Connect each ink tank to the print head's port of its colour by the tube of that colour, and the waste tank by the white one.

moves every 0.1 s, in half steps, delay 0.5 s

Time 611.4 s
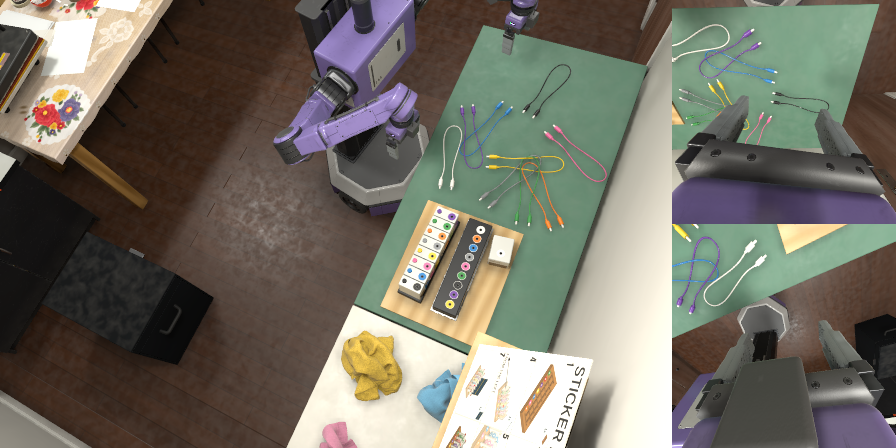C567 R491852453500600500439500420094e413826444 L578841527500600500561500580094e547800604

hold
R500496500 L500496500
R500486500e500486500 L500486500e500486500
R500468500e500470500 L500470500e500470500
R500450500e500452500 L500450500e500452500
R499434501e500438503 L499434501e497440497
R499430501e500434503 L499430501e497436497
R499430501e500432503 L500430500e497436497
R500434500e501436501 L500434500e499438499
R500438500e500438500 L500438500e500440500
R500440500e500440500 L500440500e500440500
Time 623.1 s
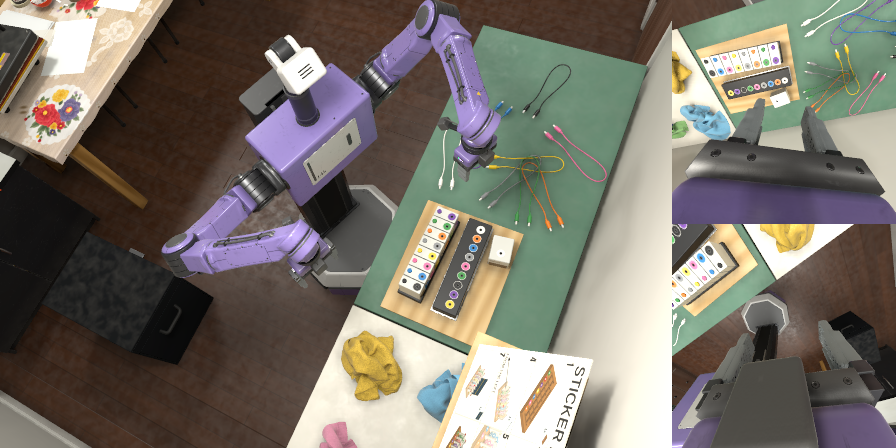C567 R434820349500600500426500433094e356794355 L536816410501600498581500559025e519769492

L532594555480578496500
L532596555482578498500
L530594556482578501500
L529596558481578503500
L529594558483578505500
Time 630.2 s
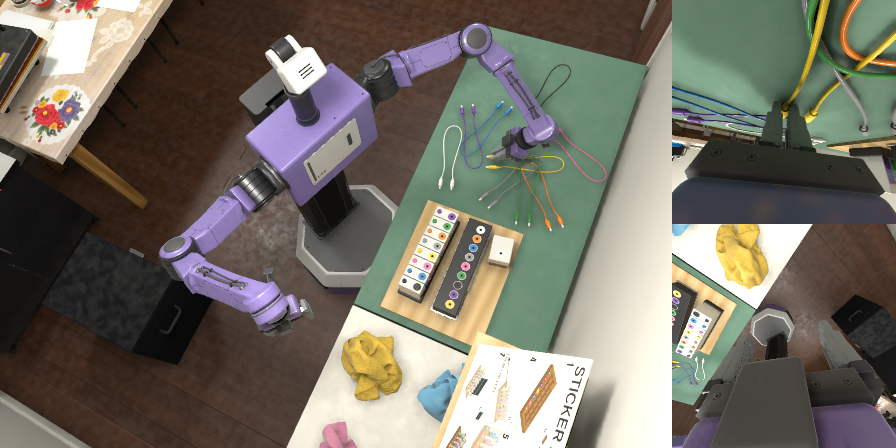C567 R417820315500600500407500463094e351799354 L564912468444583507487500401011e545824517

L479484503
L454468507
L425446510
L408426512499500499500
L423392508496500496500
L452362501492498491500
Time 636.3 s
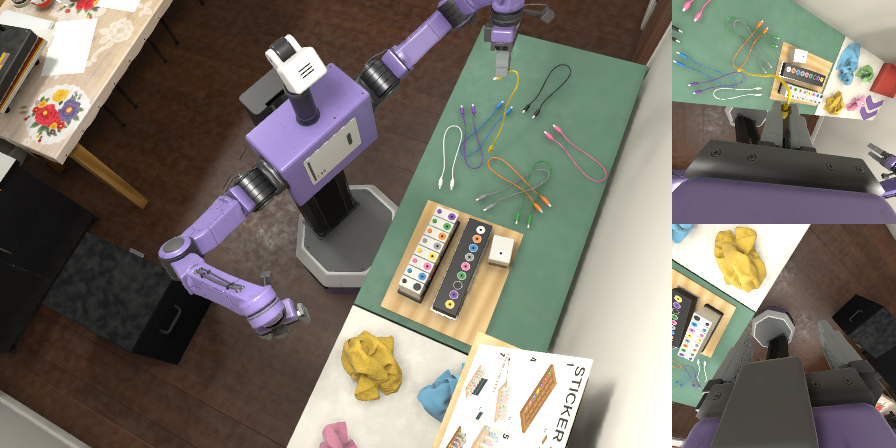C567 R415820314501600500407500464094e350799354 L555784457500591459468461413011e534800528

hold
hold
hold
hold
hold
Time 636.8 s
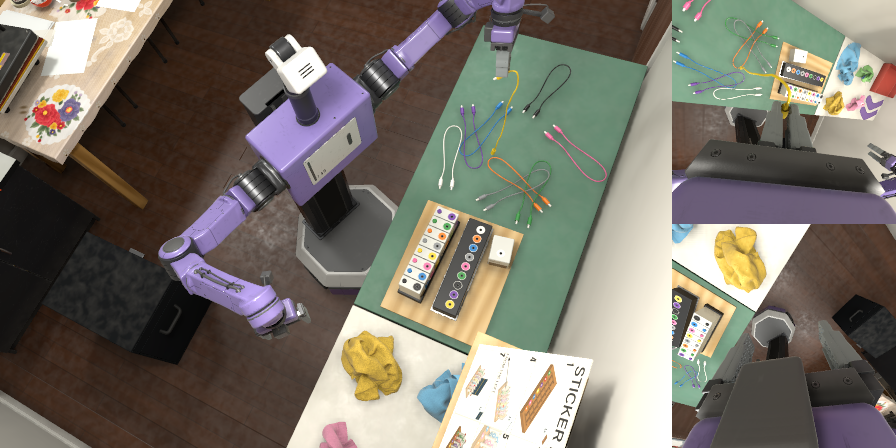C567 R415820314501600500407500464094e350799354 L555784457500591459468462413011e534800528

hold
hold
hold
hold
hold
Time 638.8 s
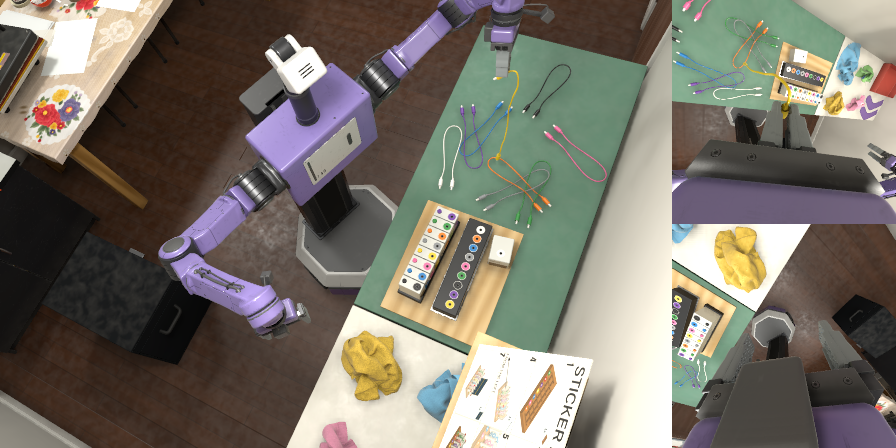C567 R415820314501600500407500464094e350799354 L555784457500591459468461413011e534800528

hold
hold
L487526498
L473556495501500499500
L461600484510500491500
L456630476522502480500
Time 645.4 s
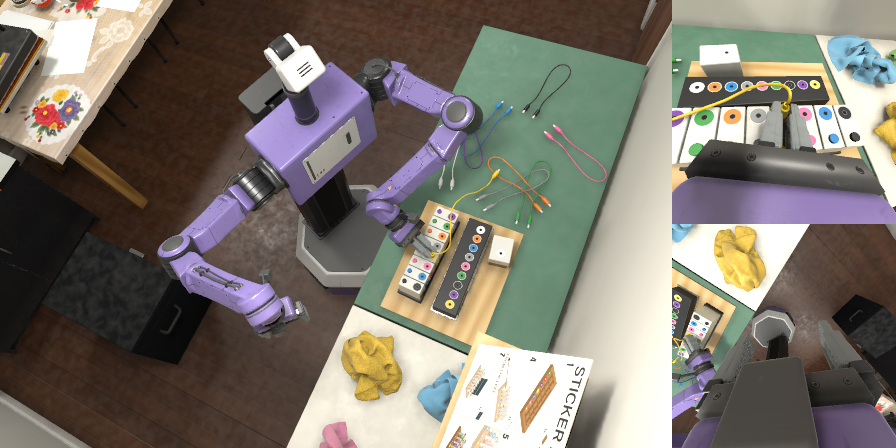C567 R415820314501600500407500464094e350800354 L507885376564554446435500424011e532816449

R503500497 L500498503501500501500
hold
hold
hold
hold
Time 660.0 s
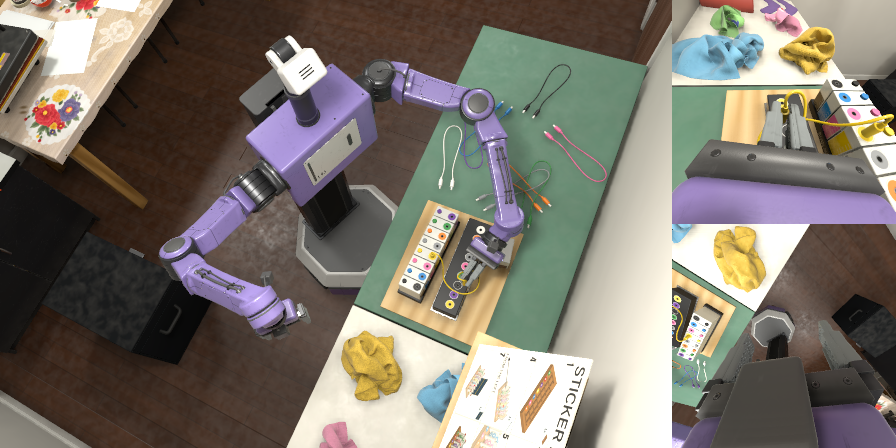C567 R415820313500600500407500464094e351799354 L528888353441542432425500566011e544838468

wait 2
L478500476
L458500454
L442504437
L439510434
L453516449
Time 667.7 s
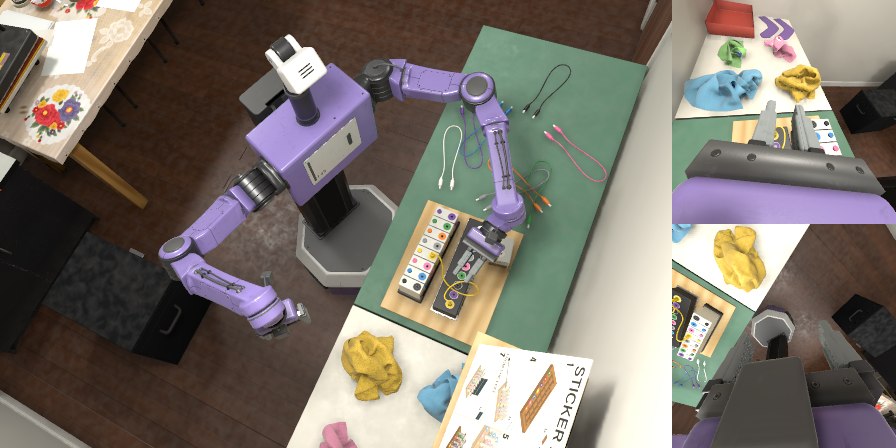C567 R416820313500600500407500464094e352799354 L524855349441543431424500565024e544819470

L500500503 B500500576
B500500571
B500500562
B500500549
L497500497 B500500534
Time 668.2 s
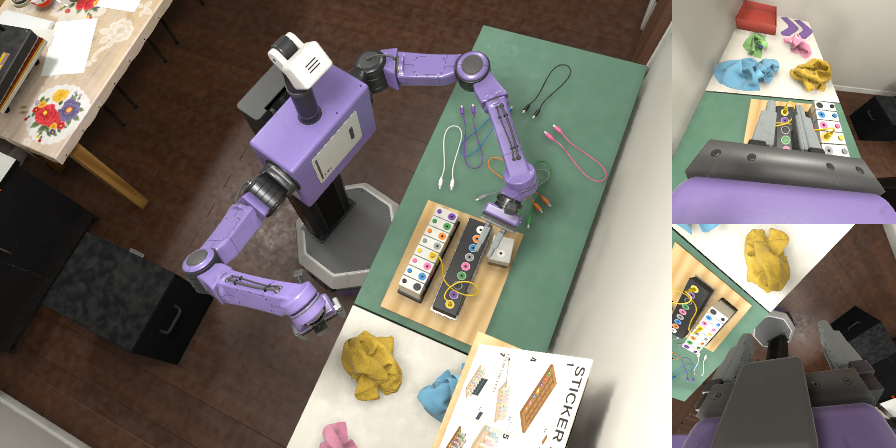C567 R450820317500600500417500444094e377799342 L548855375458542420411499546024e540819497

R496500498 B500500517
hold
R494500497 L497498494
hold
R499500499
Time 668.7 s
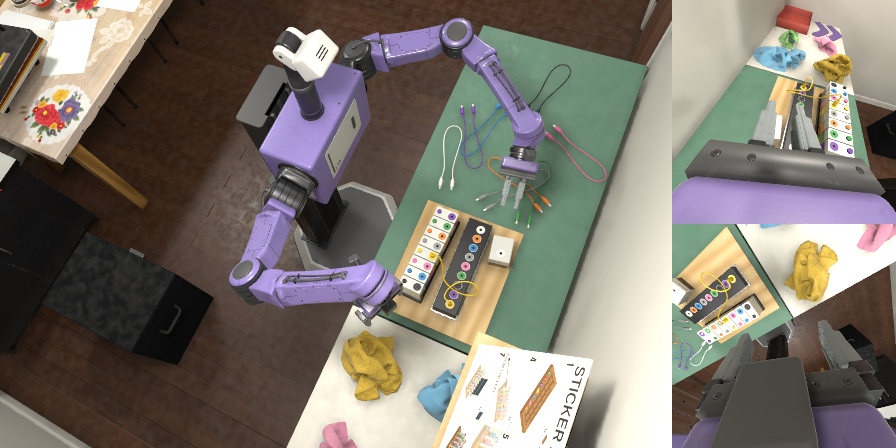C567 R478820325500600500429500430094e403799336 L563855402474542413404499528024e532820521

hold
hold
hold
hold
L500498500
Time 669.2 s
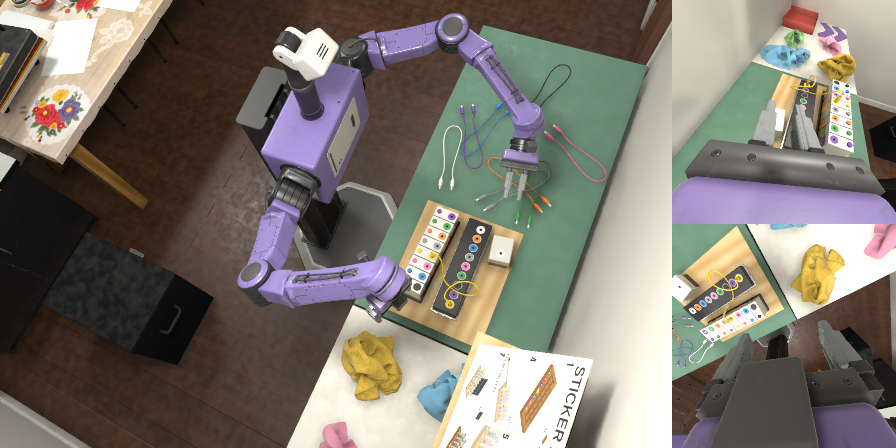C567 R479820326500600500430500428094e403799336 L563855403476542413404500527024e531819521

L501496499497498497500
L506490497493498493500
L510482493489496485500e498492507
L515472489485494478500e497484508
L520464487483490472500e495480513
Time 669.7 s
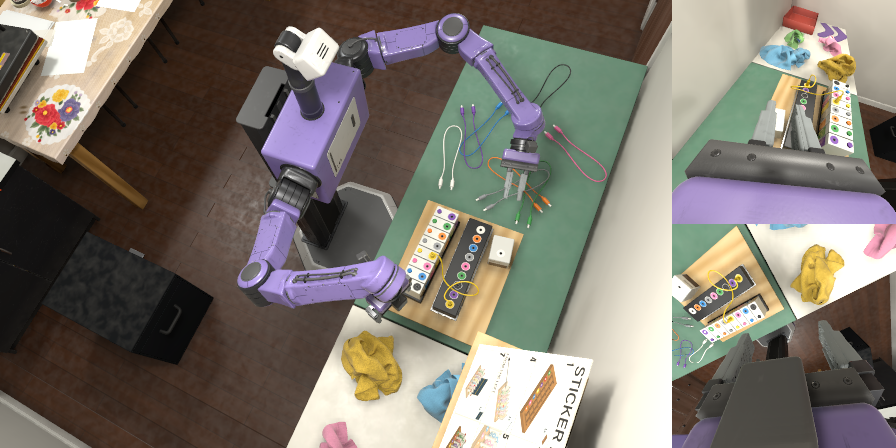C567 R479820326500600500430500428094e403799336 L563855403476542413404500527024e531819521

L526458487479486465500e495478515
L532454490478482458500e495478518
L539448492478478452500e493478522
L545448499480474445500e492474524
L552446506484470438500e490474528
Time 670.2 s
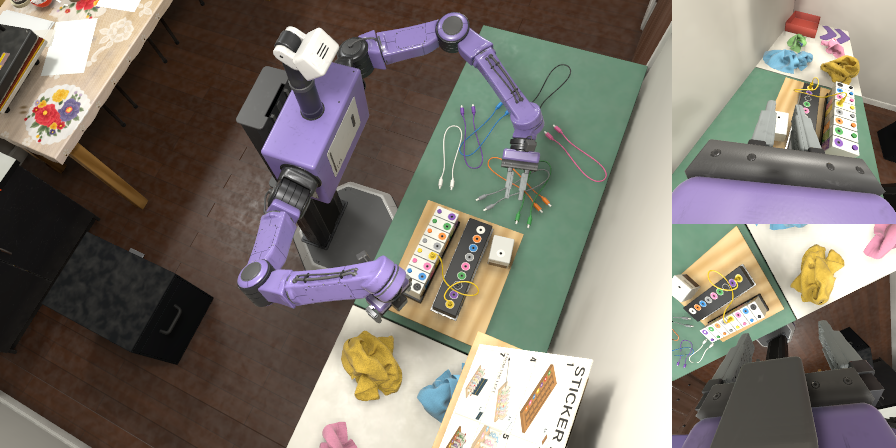C567 R479820326500600500430500428094e403799336 L565852402480539410403508524024e531818522

L557448518489464434500e489470529
L560452529499460431500e486466532
L563460545506454429500e484464533
L564470561518450429500e483466535
L565478576527448429500e480466537
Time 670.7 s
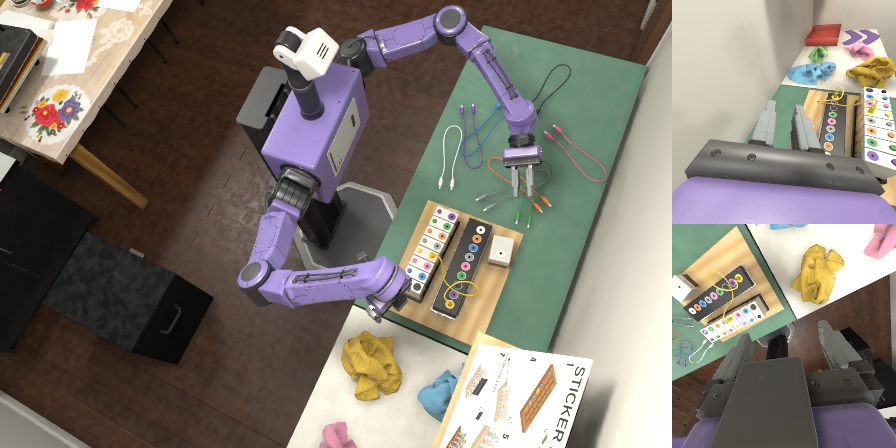C567 R479820326500600500430500428094e403799336 L571843400502529404408537510024e530814526

L560490594541444432500e479466539
L555506613555442439500e479470539
L547520634566440447500e476468539
L544538660574436465500e474470540
L542562690574428489500e474474540
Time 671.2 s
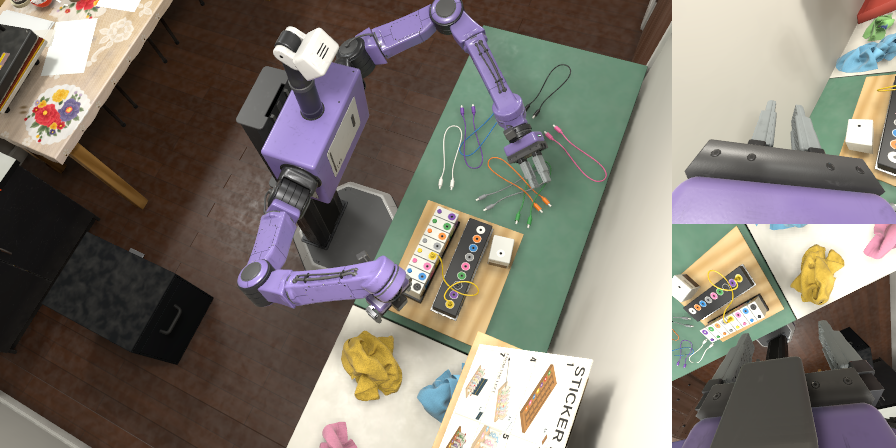C567 R479820326500600500430500428094e403799336 L582835407538520410433574489024e527807532

L535582718572420513500e476480541
L513598735568418533500e476484541
L483606741567418547500e477488537
L448608736564424558500e476490539
L415602720561430566500e477492534
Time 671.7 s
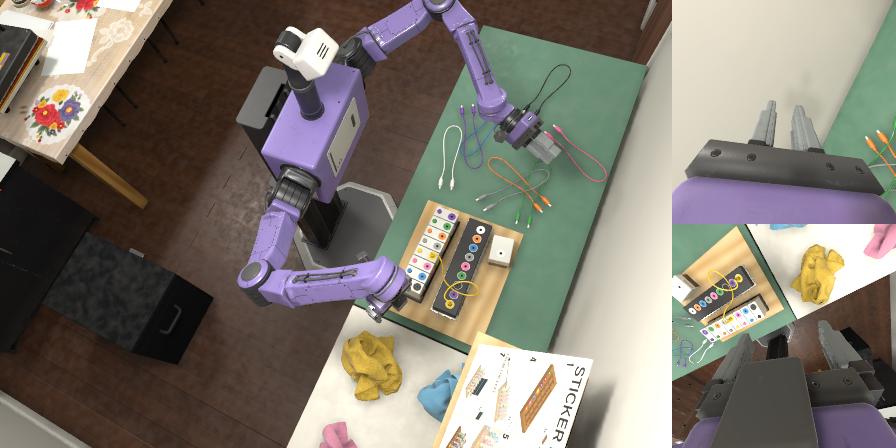C567 R479820326500600500430500428094e403799336 L592837429575527440467594501024e523802540

L387592699557438570500e479494530
L367578674552444574500e482496528
L357564651545452575500e482496525
L352548626538458574500e483498523
L356534603531464572500e485500522
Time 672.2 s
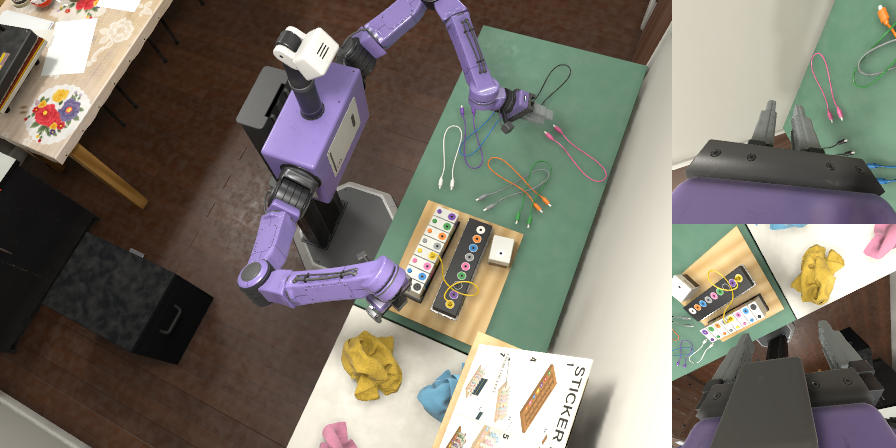C567 R479820326500600500430500428094e403799336 L592855472581559499442580518024e518800548

L365522581526470566500e488502519
L379514563519474559500
L396506547515480549500
L417502533511484539500
L441498522509488530500
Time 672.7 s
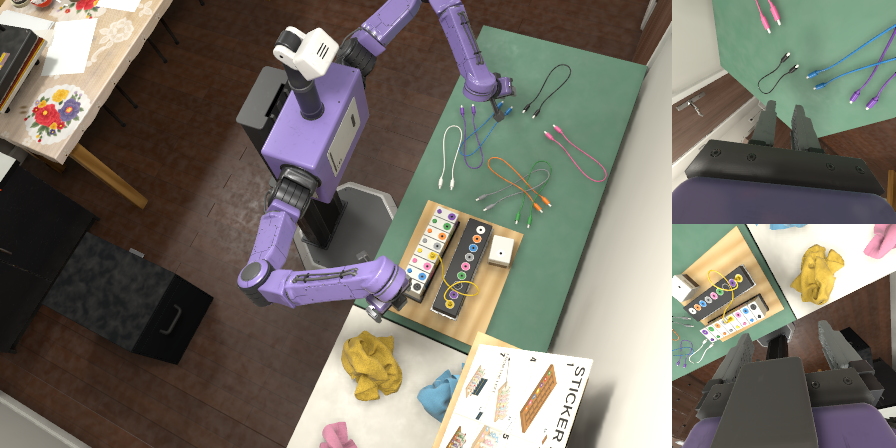C567 R479820326500600500430500428094e403799336 L568868502541581542409540513024e514800554

L463498513
hold
hold
hold
hold
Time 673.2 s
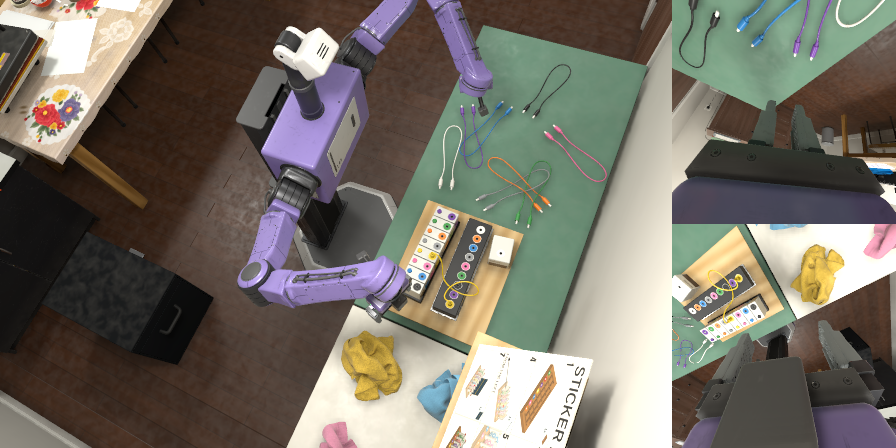C567 R479820326500600500430500428094e403799336 L547870513506584554400506502024e512800557

L500530500
L500564500
L500608500e531556493
L500636500
L500644500
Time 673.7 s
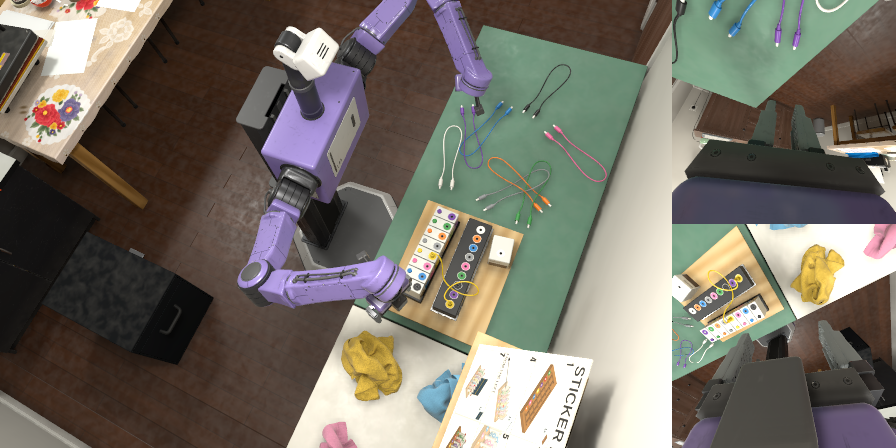C567 R479820326500600500430500428094e403799336 L544870514500583556400500499024e512799557

L499634501
L500604500
L497576500
L499548499
L500530500
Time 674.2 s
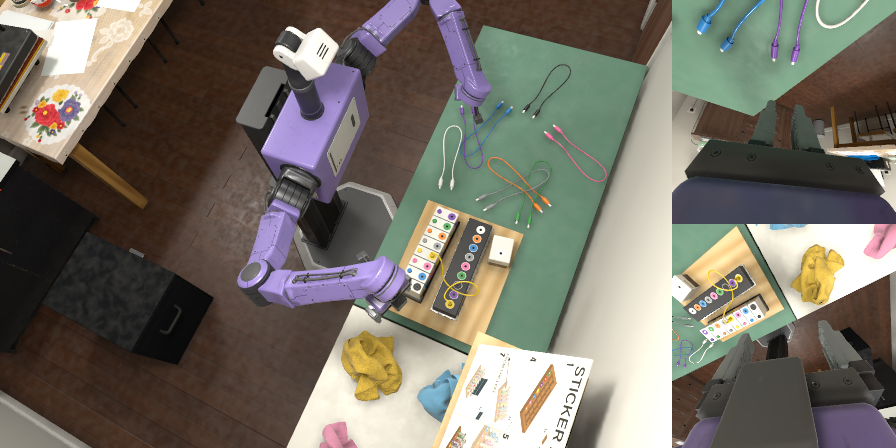C567 R479820326500600500430500428094e403799336 L544888514499583556400500499024e517808554

hold
hold
L500502500
hold
hold
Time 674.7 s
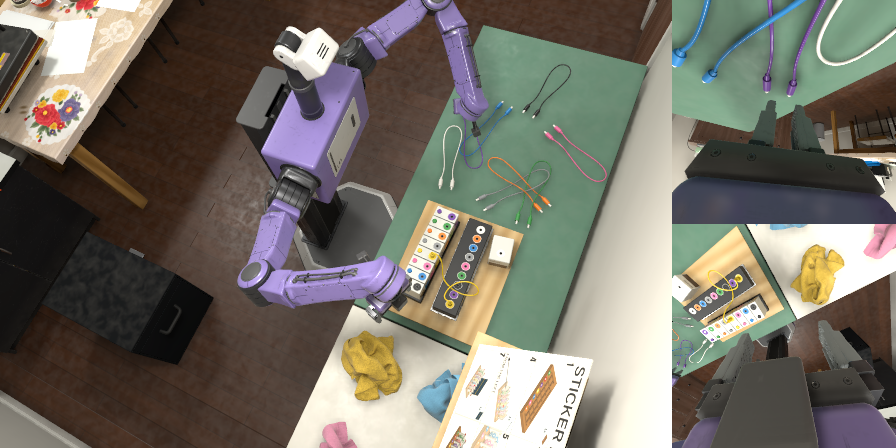C567 R479820326500600500430500428094e403799336 L544903514500583556400500499024e521814551

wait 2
L496516501500498500500
L490532501
L487546501
L486548502
L490538501
L493528501
hold
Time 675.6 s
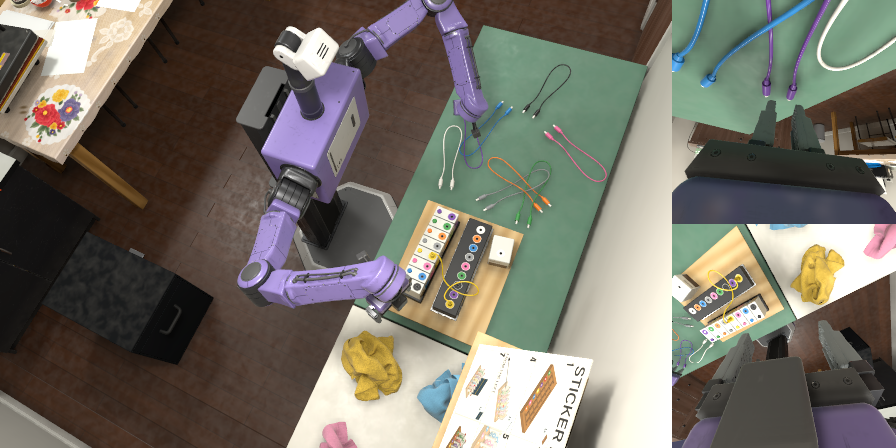C567 R479820326500600500430500428094e403799336 L544904514500583556400500499024e521816551

hold
hold
L500502500500500500476
hold
hold
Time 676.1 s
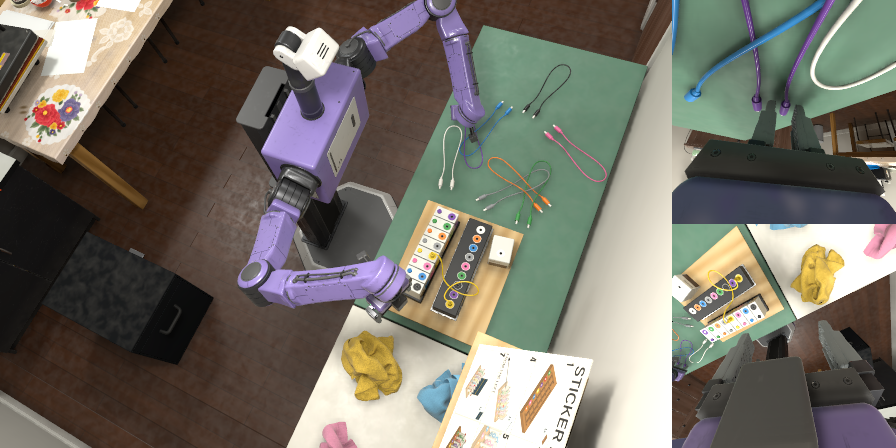C567 R479820326500600500430500428094e403799336 L542912514499583556400500498024e523819550

hold
hold
hold
L501470501
L503436500
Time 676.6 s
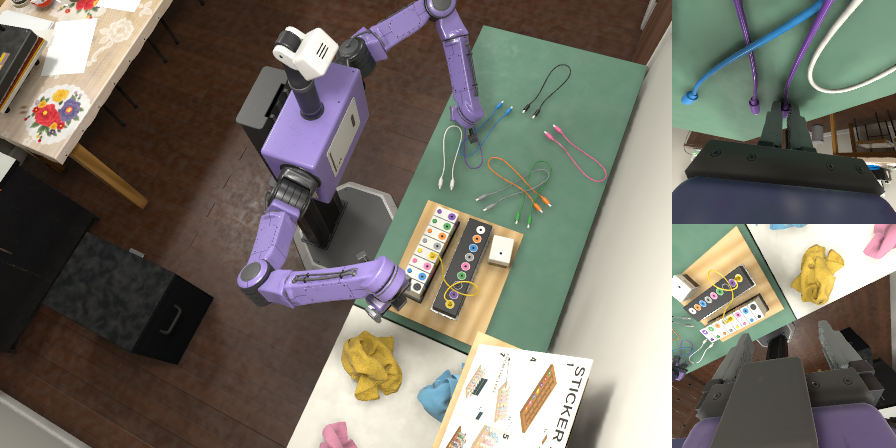C567 R479820326500600500430500428094e403799336 L541912514499583556400500498011e523819550

L503390500492494500500
L500356500484488501500e446456566
L500334500472480499500
L500326500462474497500
L504322502455468495500
L506322500451466494500
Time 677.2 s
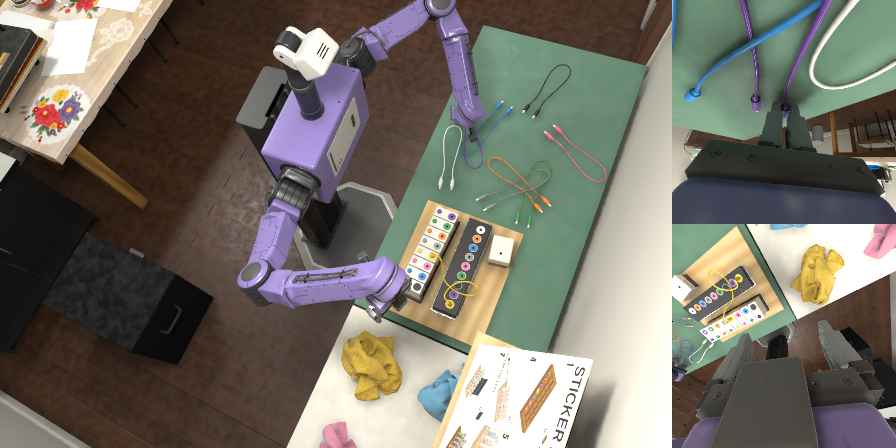C567 R480820326500600500430500428094e403799336 L542908514499583556400500498011e521816552

L508320500449466492500
L508318500449466489500
L510316502451466485500
L510316502453466484500
L513316502453466481500e478502515
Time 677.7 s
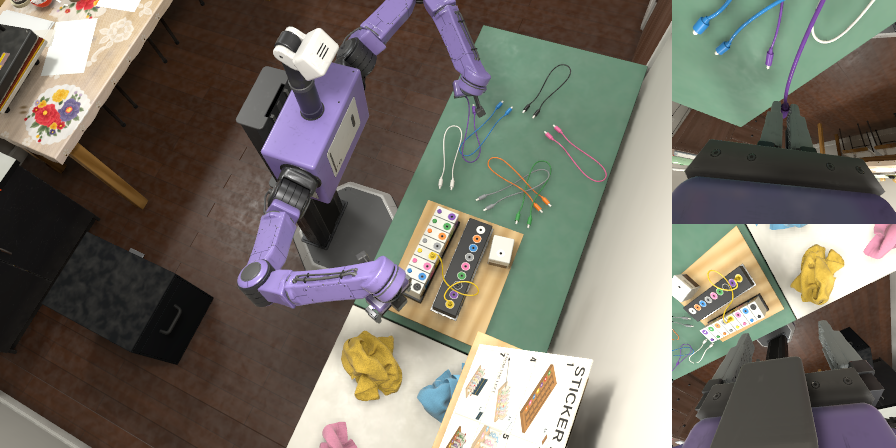C567 R479820326500600500430500428094e403799336 L542878514495593537401501484011e506812569

L513314502451466480500e488494505
L514314503453466478500e493486501
L515316502453466475500e494474497
L526332493457466474500e502466490
L533354483460470474500
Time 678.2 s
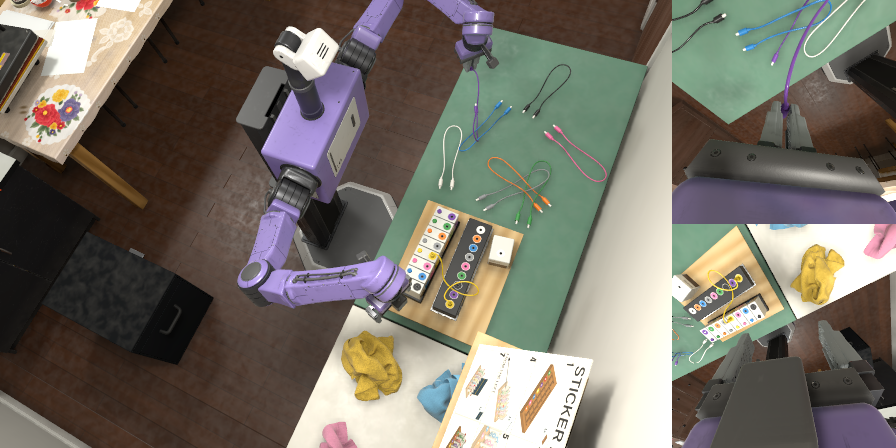C567 R479820326500600500430500428094e403799336 L545841514500600503408501461011e497815576

L535388479471476480500
L528422480479484486500
L519454488
L510478493
hold
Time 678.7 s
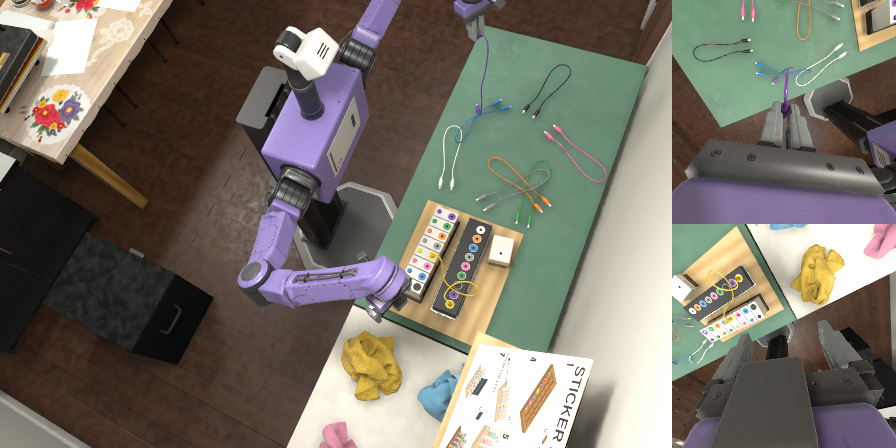C567 R479820326500600500430500428094e403799336 L548811514515596478417500444011e497810575

hold
hold
hold
hold
hold
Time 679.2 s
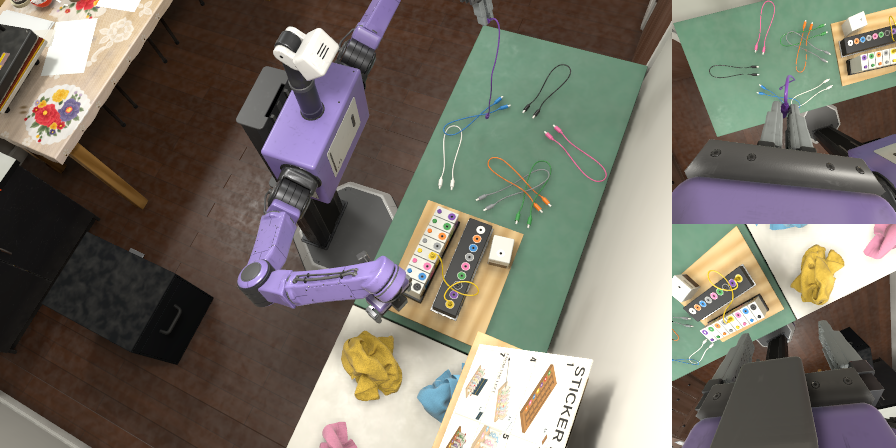C567 R479820326500600500430500428094e403799336 L552799511525592469422500437011e498806573

hold
hold
hold
hold
hold
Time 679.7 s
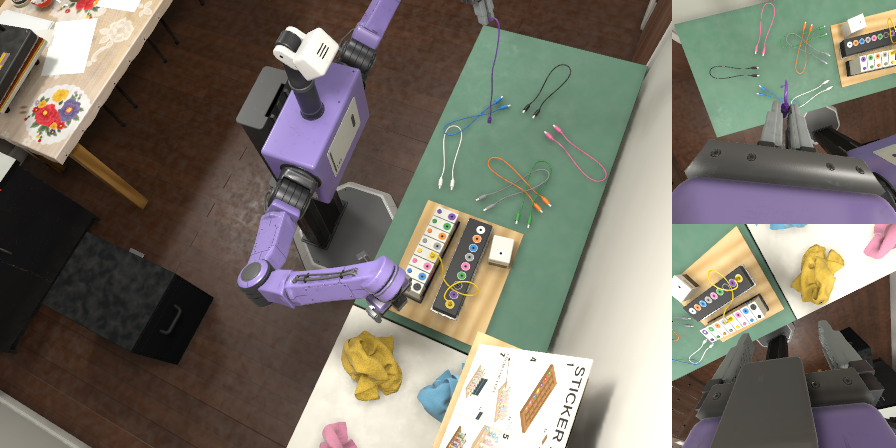C567 R479820326500600500430500428094e403799336 L552799511525592469423500437011e498806573

hold
hold
hold
hold
hold
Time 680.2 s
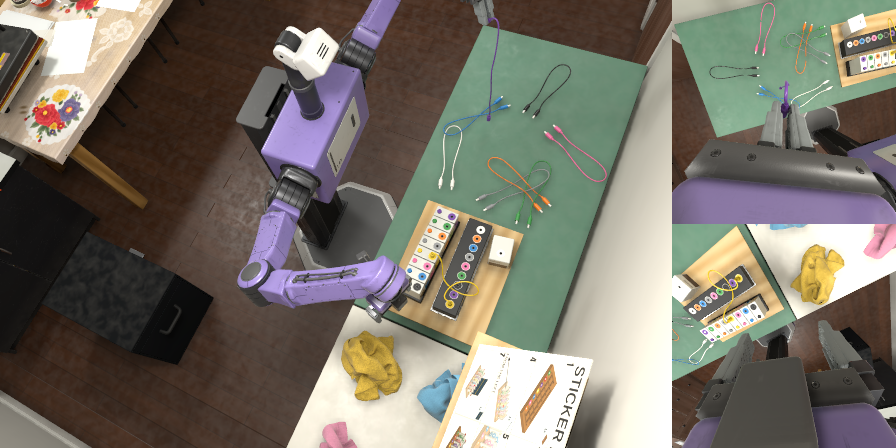C567 R479820326500600500430500428094e403799336 L552799511525592469423500437011e498806573

hold
hold
hold
hold
hold
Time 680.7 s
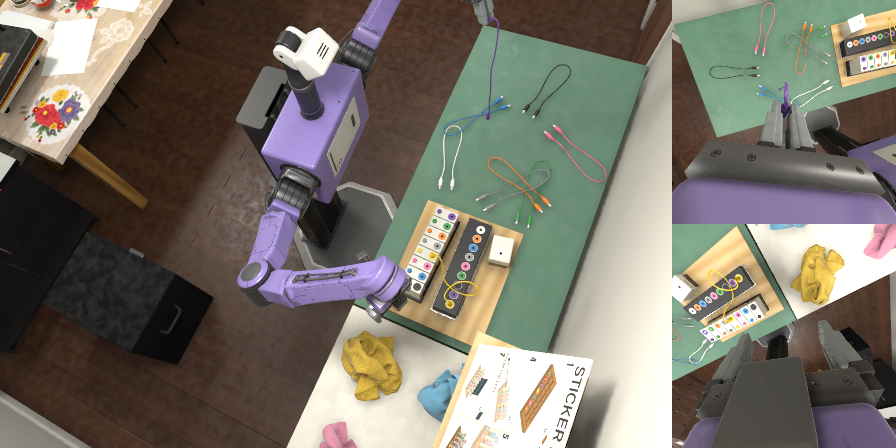C567 R479820326500600500430500428094e403799336 L552799511525592469423500437011e498806573

hold
hold
hold
hold
hold
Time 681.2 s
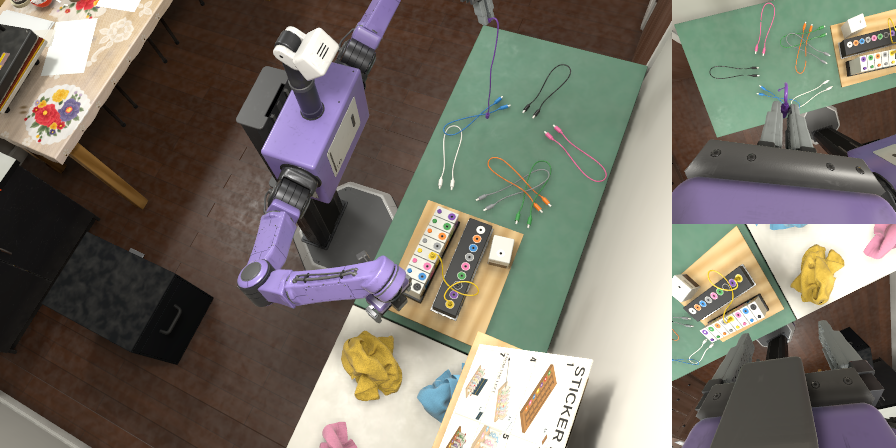C567 R479820326500600500430500428094e403799336 L552799511525592469423500437011e498806573

hold
hold
hold
hold
hold
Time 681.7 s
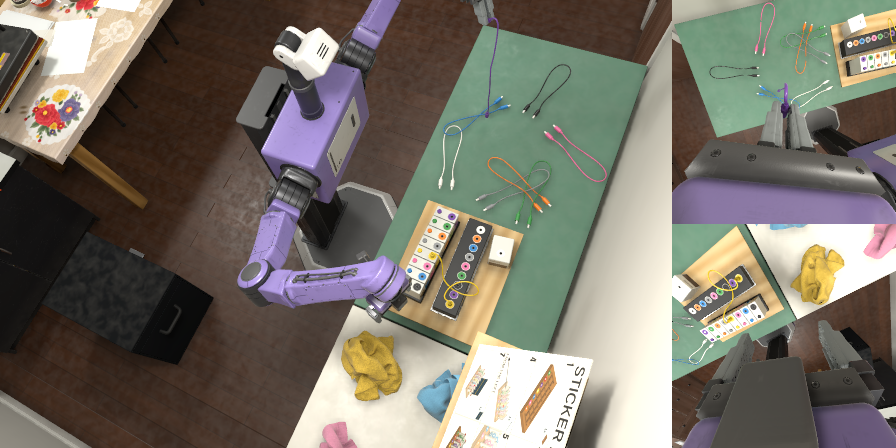C567 R479820326500600500430500428094e403799336 L552799511525592469423500437011e498806573

hold
hold
hold
hold
hold
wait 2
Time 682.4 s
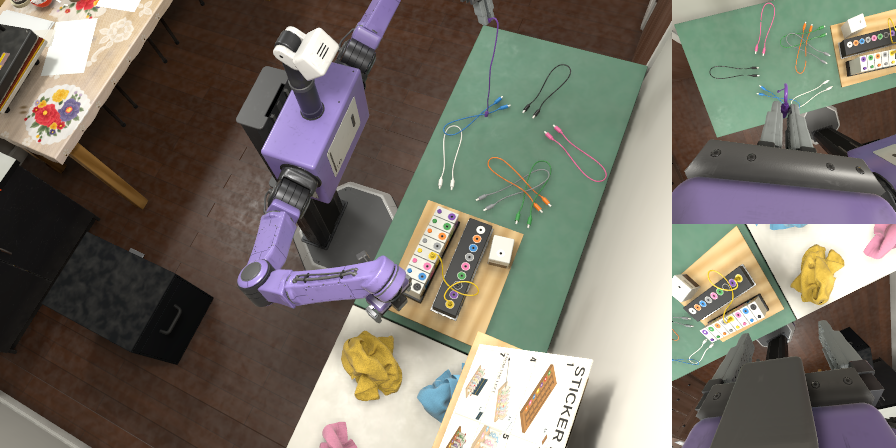C567 R479820326500600500430500428094e403799336 L552799511525592469423500437011e498806573

hold
L518506478
L540514452
L568526421497498497500
L591540395495496494500
L604556383491492490500
L608572378486488488500
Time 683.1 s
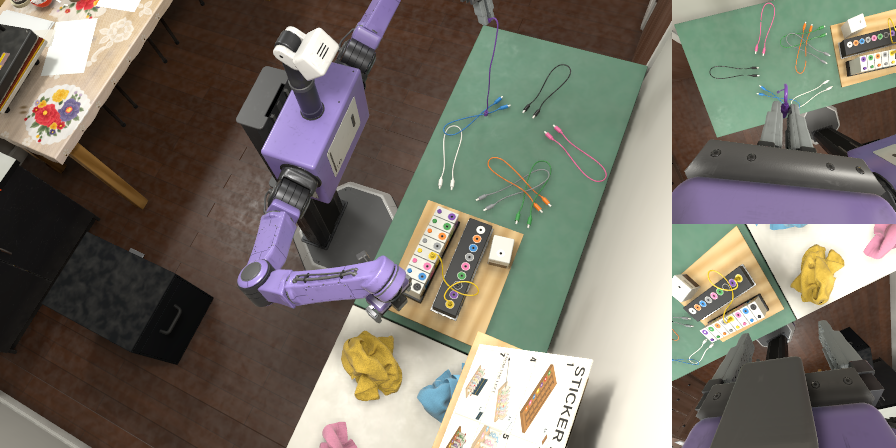C567 R479820326500600500430500428094e403799336 L552799511525592469423500437011e498806573

L601588382485486487500
L585602383484486485500
L546610382482486484500
L504610377482488484500
L454600379482488484500
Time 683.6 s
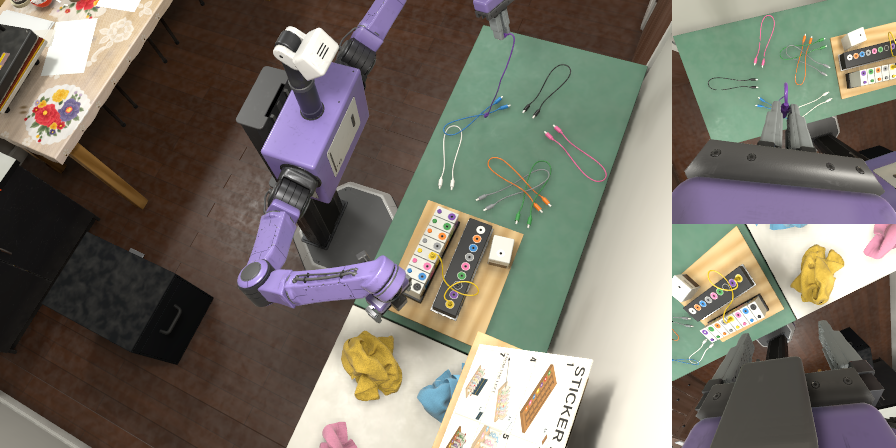C567 R479820326500600500430500428094e403799336 L566805496528591468424500435011e506802565

L416590382484488485500
L390580389484488485500
L377574393484488485500
L374572396485488484500e524502470
L373570397485488484500
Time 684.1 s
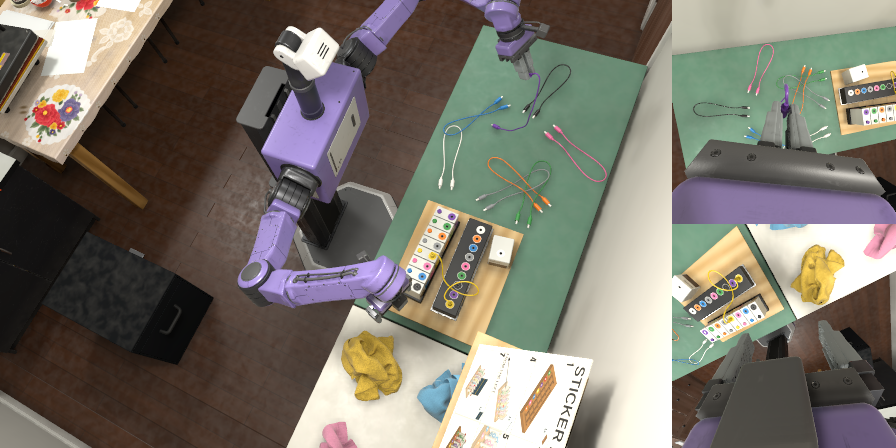C567 R480820326500600500430500428094e403799336 L576825472540584463431501428011e512806560

L373570397486486485500
L373568397486486485500
L373568397486486485500
L373568397485488484500
L373568397487488482500
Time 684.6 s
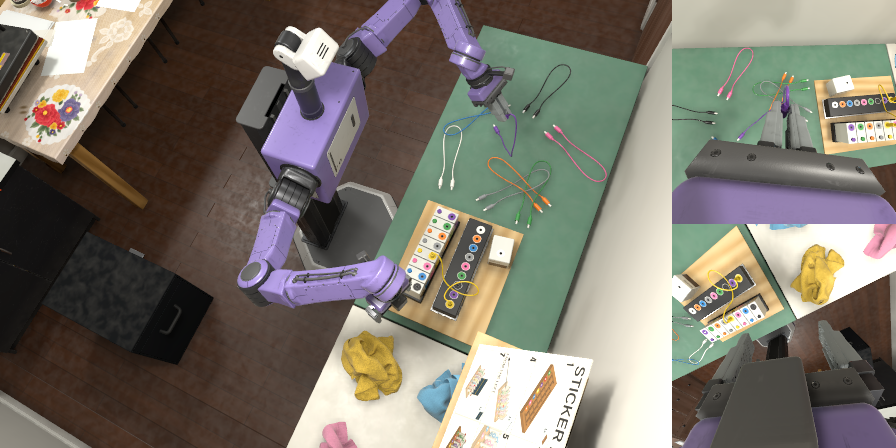C567 R479820326500600500430500428094e403799336 L558838454550576460437501423011e516807557

L373570397487488482500
L377574402488488484500
L386578406488488484500
L414588421491490487500
L447592440
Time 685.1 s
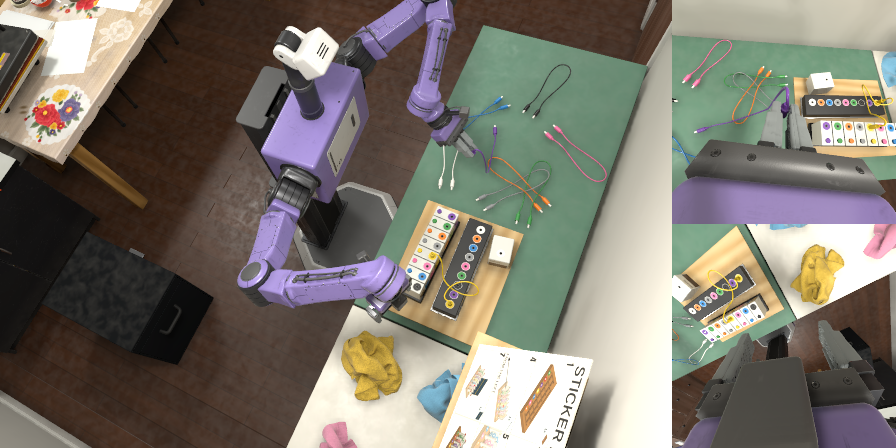C567 R479820326500600500430500428094e403799336 L535851435561567459444501417011e524801534

L476584462496498496500
L495566480
L503544492
L504528496
hold
